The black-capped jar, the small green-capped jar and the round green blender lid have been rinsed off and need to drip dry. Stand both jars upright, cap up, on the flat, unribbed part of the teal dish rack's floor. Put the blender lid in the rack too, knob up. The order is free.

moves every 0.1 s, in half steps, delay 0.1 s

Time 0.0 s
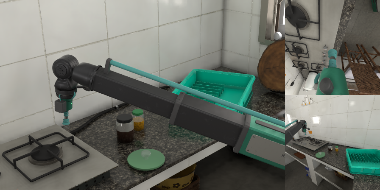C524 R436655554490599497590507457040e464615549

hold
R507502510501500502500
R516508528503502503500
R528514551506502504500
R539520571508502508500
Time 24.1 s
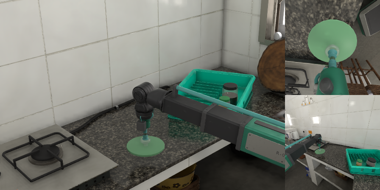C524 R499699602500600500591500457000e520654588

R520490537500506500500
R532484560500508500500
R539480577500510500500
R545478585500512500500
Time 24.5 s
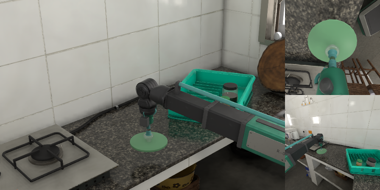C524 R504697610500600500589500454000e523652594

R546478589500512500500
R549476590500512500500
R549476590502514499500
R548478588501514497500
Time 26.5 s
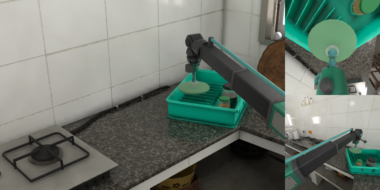C524 R558684710500600500557500418000e568640687

R522566543502510499500
R510556519
R504540505
R500530500500500500500
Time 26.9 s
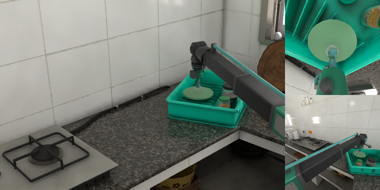C524 R563697720500600500551500414000e572651696

R500524500
hold
R500502500500500500530
hold
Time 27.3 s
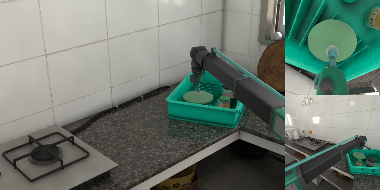C524 R563702720500600500551500414000e572656696

hold
hold
hold
hold
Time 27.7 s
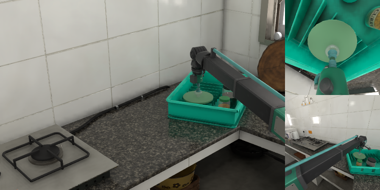C524 R563702720500600500551500414040e572656696

hold
hold
R499480498503500503500
R501458497510500504500
R504442490521500508500
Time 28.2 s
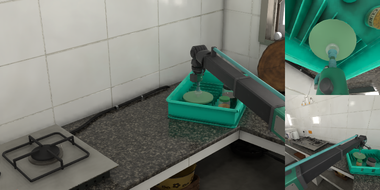C524 R563699720499600502551503414040e573654696

R507436480529500512500
R511436469533500512500
R514442461536500513500
R518448455534500514500
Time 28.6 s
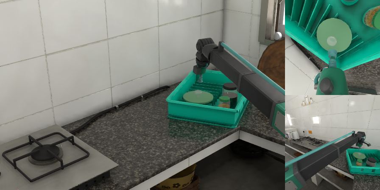C524 R565685714491596525550526417040e578644682

R519454453531500513500
R516462461529500512500
R513470469524500510500
R506484484
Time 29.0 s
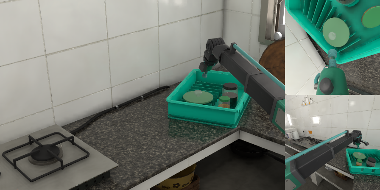C524 R569676705482587546547549426040e586639661

R500496496503500501500
hold
hold
hold
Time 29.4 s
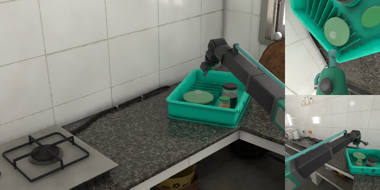C524 R569675704481585549546552428040e587638657

hold
hold
hold
hold
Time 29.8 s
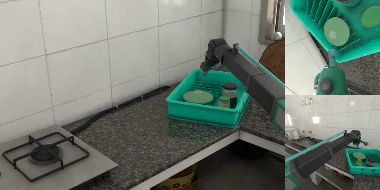C524 R569675704481585549546552428040e587638657

hold
hold
hold
hold
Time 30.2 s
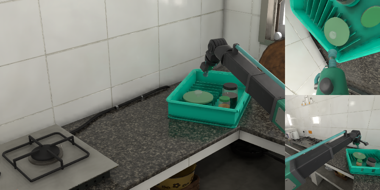C524 R569675704481585549546551428040e587638657

done
